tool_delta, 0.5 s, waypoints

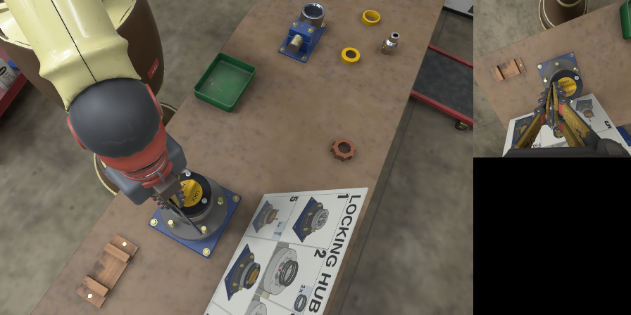R -114 543 159, 0 100 -1, 71 1 70, 4. Camera 726, 1 91 40, 100 -1 0

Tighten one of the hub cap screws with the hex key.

R504494501501500637496
